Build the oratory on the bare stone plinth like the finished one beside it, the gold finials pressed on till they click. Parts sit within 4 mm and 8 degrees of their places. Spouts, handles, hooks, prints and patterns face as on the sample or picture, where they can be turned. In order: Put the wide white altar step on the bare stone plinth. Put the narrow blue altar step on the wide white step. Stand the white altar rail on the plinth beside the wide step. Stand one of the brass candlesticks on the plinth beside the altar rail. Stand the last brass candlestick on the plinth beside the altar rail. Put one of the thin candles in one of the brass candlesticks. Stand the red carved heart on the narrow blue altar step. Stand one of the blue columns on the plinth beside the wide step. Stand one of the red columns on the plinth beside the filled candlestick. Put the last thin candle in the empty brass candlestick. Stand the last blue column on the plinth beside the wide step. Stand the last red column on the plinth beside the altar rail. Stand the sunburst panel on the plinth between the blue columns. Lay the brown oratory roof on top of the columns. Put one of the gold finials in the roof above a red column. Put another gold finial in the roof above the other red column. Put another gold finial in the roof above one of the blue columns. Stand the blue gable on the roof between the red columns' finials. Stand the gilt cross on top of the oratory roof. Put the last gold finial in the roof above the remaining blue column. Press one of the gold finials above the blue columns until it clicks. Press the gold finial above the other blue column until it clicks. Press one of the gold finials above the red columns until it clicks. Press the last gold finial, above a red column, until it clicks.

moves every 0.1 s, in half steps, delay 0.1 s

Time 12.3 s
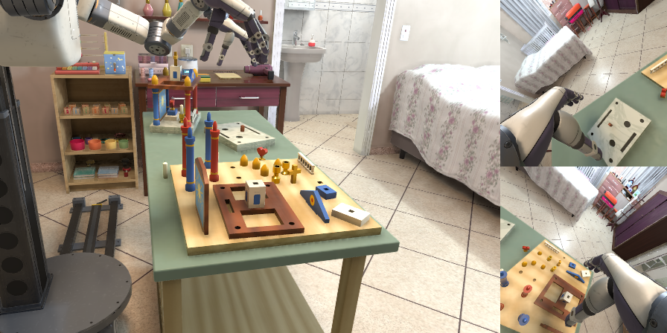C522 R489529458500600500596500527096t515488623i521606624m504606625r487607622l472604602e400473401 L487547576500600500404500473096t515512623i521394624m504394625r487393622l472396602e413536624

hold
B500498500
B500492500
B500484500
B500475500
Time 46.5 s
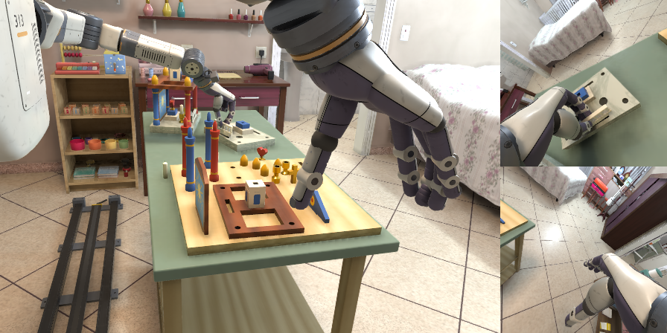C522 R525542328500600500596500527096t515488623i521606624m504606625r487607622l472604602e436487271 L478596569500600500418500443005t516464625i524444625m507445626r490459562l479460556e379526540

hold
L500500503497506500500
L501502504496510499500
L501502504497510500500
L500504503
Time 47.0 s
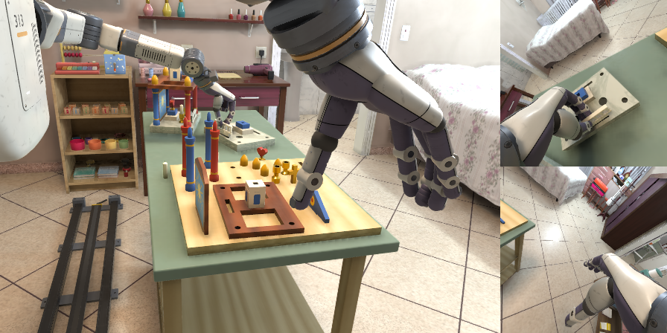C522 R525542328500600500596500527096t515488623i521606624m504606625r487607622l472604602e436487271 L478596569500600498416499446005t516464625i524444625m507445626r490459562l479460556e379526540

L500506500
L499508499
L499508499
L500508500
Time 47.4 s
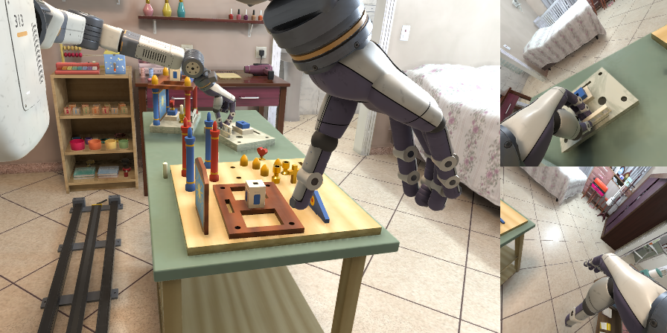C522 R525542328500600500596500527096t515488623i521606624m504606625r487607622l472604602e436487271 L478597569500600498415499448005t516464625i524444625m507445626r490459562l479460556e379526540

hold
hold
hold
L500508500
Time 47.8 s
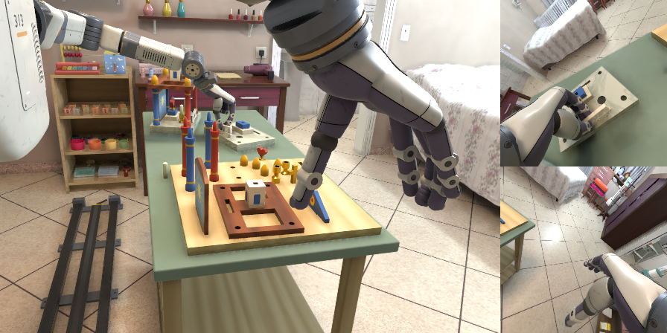C522 R525542328500600500596500527096t515488623i521606624m504606625r487607622l472604602e436487271 L478598569500600498415499448005t516464625i524444625m507445626r490459562l479460556e379526540

L500512500
L500512500
hold
hold
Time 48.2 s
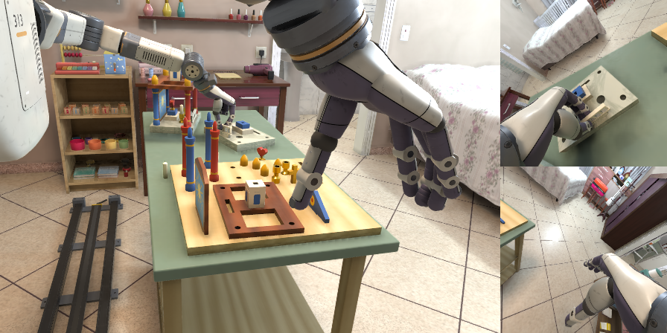C522 R525542328500600500596500527096t515488623i521606624m504606625r487607622l472604602e436487271 L477599569500600498415499448003t516463625i524445625m507446626r490459562l479460556e380527540

hold
hold
L500494500
L500492500
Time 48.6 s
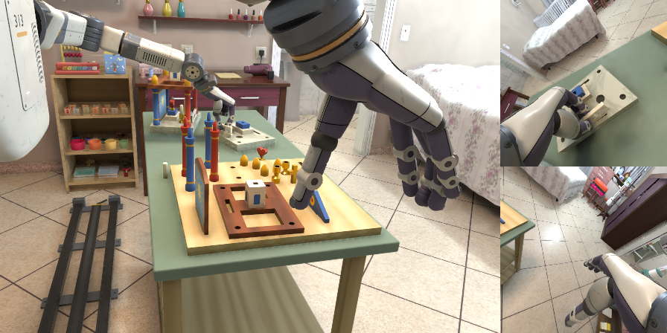C522 R525542328500600500596500527096t515488623i521606624m504606625r487607622l472604602e436487271 L477599569500600498415499448002t516463624i524445625m507446625r490459562l479460556e379527540

L500492500
hold
hold
hold
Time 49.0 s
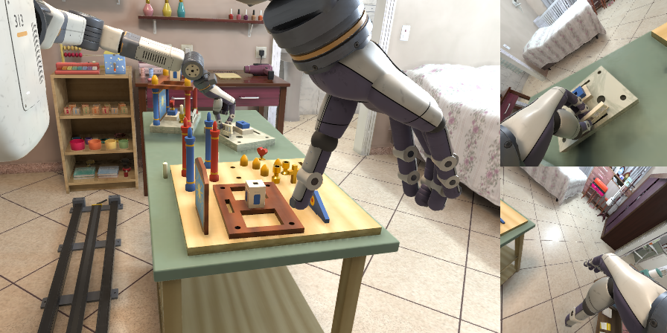C522 R525542328500600500596500527096t515488623i521606624m504606625r487607622l472604602e436487271 L478598569500600498415499448002t516463624i524445625m507446625r490459562l479460556e379526540

L503500500501506501500
L503500500501510504500
L503500500501510504500
L500502500501506504500
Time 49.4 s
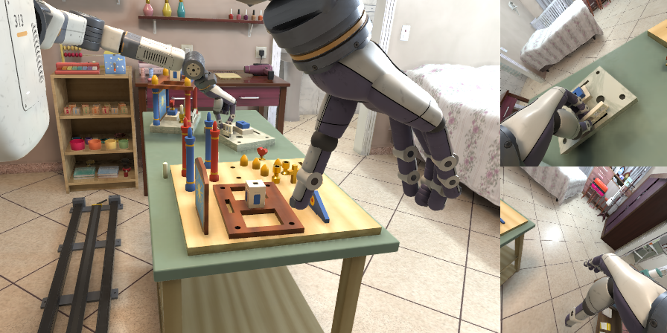C522 R525542328500600500596500527096t515488623i521606624m504606625r487607622l472604602e436487271 L478598569498600499412498452002t516463624i524445625m507446625r490459562l479460556e380527540

L500504500500504503500
L500506500
L500506500
L500506500
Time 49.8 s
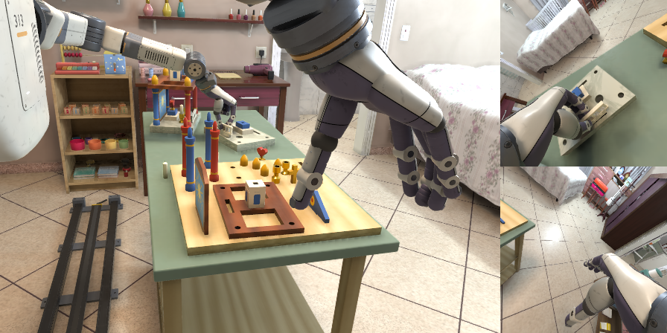C522 R525542328500600500596500527096t515488623i521606624m504606625r487607622l472604602e436487271 L478599569497600499411496454002t516463624i524445625m507446625r490459562l479460556e381527540

L500508500
L500508500
L500506500
hold
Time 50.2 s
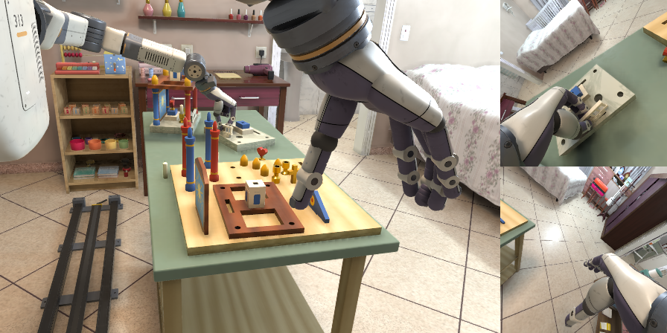C522 R525542328500600500596500527096t515488623i521606624m504606625r487607622l472604602e436487271 L478600569497600499411497454001t516463624i524445625m507447625r490459562l479460556e381527540

hold
L500498500
L500494500
hold
L501496501
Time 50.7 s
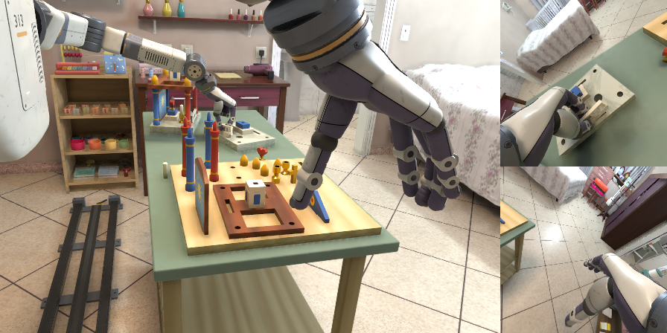C522 R525542328500600500596500527096t515488623i521606624m504606625r487607622l472604602e436487271 L478600569497600499411496454001t516462624i524445625m507447625r490459562l479460556e381527540

hold
hold
hold
L497500500507504499500
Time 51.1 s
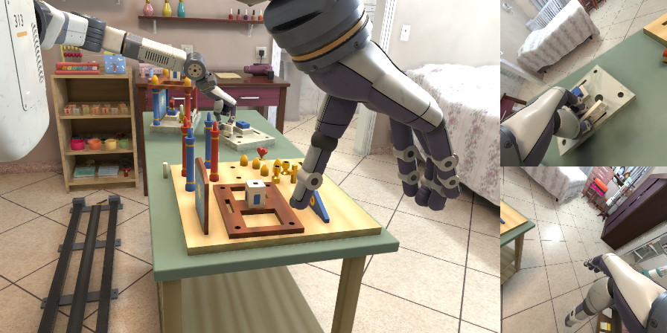C522 R525542328500600500596500527096t515488623i521606624m504606625r487607622l472604602e436487271 L478599569497600499411496454001t516462624i524445625m507447625r490459562l479460556e381527540

L499498499513506499500
L497498497513506499500
L500498497508506500500t499496499
L500502500
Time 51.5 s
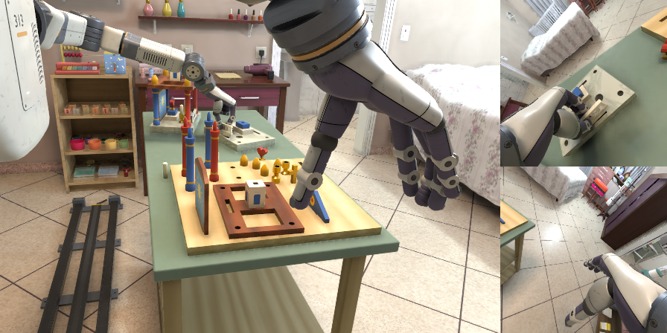C522 R525542328500600500596500527096t515488623i521606624m504606625r487607622l472604602e436487271 L478599569497600505410500456001t516462624i524445625m507447625r490459562l479460556e380527540

L500504500
L500506500
L500506500
L500506500
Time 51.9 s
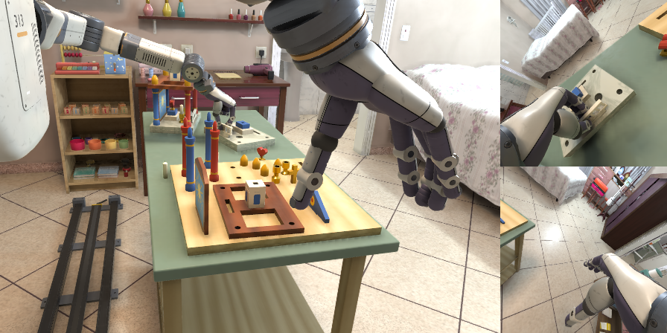C522 R525542328500600500596500527096t515488623i521606624m504606625r487607622l472604602e436487271 L477600569497600507409500458001t516462624i524445625m507447625r490459562l479460556e379527540

L501508499
hold
hold
hold
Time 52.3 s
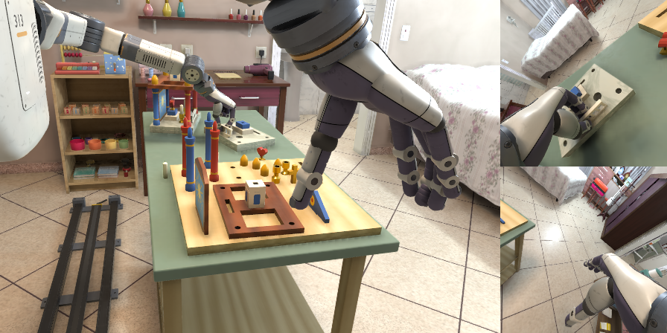C522 R525542328500600500596500527096t515488623i521606624m504606625r487607622l472604602e436487271 L477601569497600507409500458001t516462624i524445625m507447625r490459562l479460556e380527540

L500506500
L500512500
L500512500
hold
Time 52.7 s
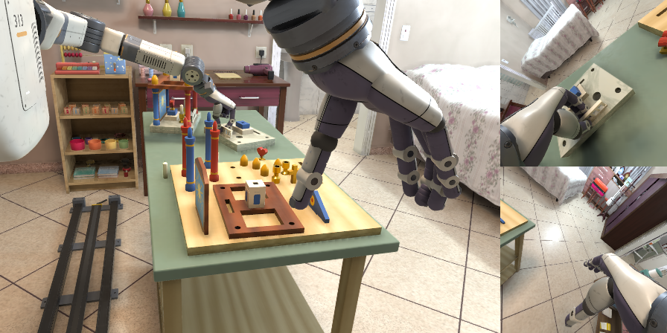C522 R525542328500600500596500527096t515488623i521606624m504606625r487607622l472604602e436487271 L477602569497600507409500458001t516462624i524445625m507447625r490459562l479460556e380528540

hold
Lt499498500i500501500
Lt500499500i500500501
Lt500502500i500498500m500498500
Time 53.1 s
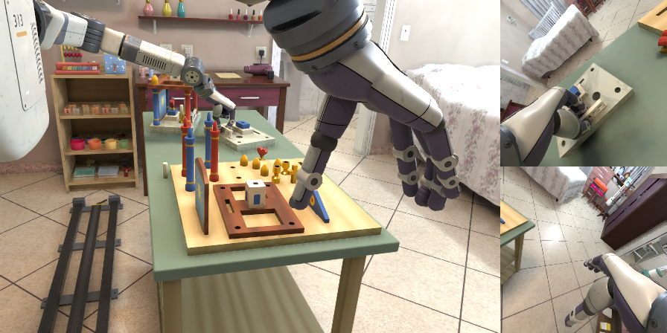C522 R525542328500600500596500527096t515488623i521606624m504606625r487607622l472604602e436487271 L477602569497600507409500458002t516463625i524445625m507447625r490459562l479460556e380528540

Lt500504500i500495500m500495500
Lt500510499i501488499m500487500r500500501l500500501
Lt500517499i502479499m500482500r500500502l500500502
Lt500513500i500486500r500501503l500501503
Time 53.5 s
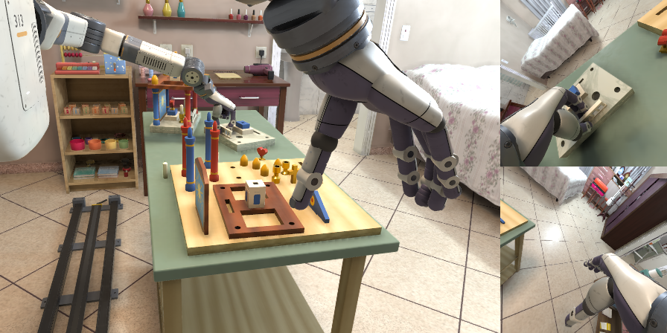C522 R525542328500600500596500527096t515488623i521606624m504606625r487607622l472604602e436487271 L477603569497600507409500458011t516467625i524440625m507442625r490459562l479460556e380528540

Lr500500502
Lt500502500r500500502
Ll500500501
L501498501
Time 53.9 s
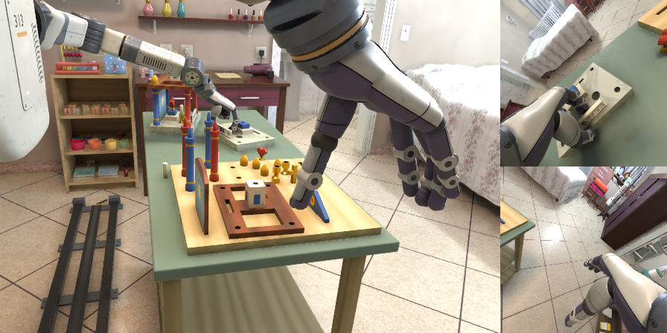C522 R525542328500600500596500527096t515488623i521606624m504606625r487607622l472604602e436487271 L477603569497600507409500458038t515480624i524426625m507428625r490459565l479461559e380528540

Li500501500
L500490500
L500476500
L507458487500498500500e493482501
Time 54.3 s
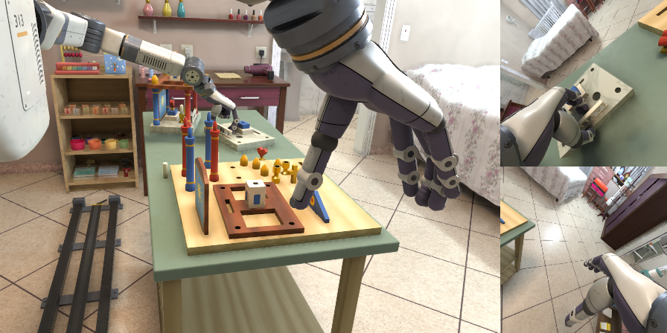C522 R525542328500600500596500527096t515488623i521606624m504606625r487607622l472604602e436487271 L477601569497600507409500458037t515480624i524427625m507428625r490459565l478461559e380527540

L520446466499494499500
L539448440499492499500
L554462420497490500500
L563478406497488500500
